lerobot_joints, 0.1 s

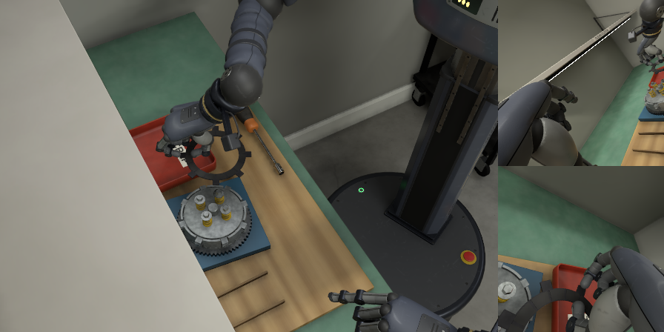R joints 23 37 -29 106 5 -100 74, 528 -335 135, -1 -5 -100, 65 -76 3, 9, tips 18 29 107, 18 63 108, 6 44 65, -10 41 58, -22 41 53. L joints 55 34 -48 62 127 -62 -78, 646 128 266, 15 -60 -79, -19 76 -62, 71, tips 15 12 123, 15 -106 124, 7 -43 74, -10 -40 66, -21 -39 60. Torso joints 857. Base. Camera 999 203 1117, -44 -36 -82, -63 78 0
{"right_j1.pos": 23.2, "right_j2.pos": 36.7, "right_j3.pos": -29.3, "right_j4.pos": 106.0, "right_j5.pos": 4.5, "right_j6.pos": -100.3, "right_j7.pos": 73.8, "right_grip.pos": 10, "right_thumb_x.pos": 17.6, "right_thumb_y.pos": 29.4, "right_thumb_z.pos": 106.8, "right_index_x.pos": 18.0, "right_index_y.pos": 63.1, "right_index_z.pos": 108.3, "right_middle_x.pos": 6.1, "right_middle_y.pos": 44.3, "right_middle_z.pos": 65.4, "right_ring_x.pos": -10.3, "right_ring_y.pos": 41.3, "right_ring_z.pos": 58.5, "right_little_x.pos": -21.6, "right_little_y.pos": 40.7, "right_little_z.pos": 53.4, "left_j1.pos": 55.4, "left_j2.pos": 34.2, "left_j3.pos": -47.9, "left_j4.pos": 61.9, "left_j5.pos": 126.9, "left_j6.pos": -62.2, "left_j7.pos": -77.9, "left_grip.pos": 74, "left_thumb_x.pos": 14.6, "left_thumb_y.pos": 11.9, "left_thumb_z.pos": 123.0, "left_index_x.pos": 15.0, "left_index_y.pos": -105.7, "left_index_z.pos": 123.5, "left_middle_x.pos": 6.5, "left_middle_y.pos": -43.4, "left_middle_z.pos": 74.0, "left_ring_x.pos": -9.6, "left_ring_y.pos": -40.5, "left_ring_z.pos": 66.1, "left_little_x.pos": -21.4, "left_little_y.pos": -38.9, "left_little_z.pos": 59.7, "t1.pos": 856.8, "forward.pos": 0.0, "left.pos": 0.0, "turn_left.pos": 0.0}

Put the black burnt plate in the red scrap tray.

{"right_j1.pos": 21.4, "right_j2.pos": 39.8, "right_j3.pos": -25.5, "right_j4.pos": 103.7, "right_j5.pos": 6.6, "right_j6.pos": -99.4, "right_j7.pos": 76.6, "right_grip.pos": 0, "right_thumb_x.pos": 18.3, "right_thumb_y.pos": 32.4, "right_thumb_z.pos": 105.0, "right_index_x.pos": 18.7, "right_index_y.pos": 58.5, "right_index_z.pos": 106.5, "right_middle_x.pos": 6.0, "right_middle_y.pos": 44.4, "right_middle_z.pos": 66.1, "right_ring_x.pos": -10.6, "right_ring_y.pos": 41.6, "right_ring_z.pos": 58.0, "right_little_x.pos": -21.1, "right_little_y.pos": 40.6, "right_little_z.pos": 53.6, "left_j1.pos": 55.4, "left_j2.pos": 34.2, "left_j3.pos": -47.9, "left_j4.pos": 61.9, "left_j5.pos": 126.9, "left_j6.pos": -62.2, "left_j7.pos": -78.0, "left_grip.pos": 74, "left_thumb_x.pos": 14.7, "left_thumb_y.pos": 12.1, "left_thumb_z.pos": 123.4, "left_index_x.pos": 15.0, "left_index_y.pos": -105.7, "left_index_z.pos": 123.5, "left_middle_x.pos": 6.5, "left_middle_y.pos": -43.3, "left_middle_z.pos": 73.6, "left_ring_x.pos": -9.6, "left_ring_y.pos": -40.3, "left_ring_z.pos": 65.8, "left_little_x.pos": -21.2, "left_little_y.pos": -39.0, "left_little_z.pos": 59.8, "t1.pos": 857.4, "forward.pos": 0.0, "left.pos": 0.0, "turn_left.pos": 0.0}
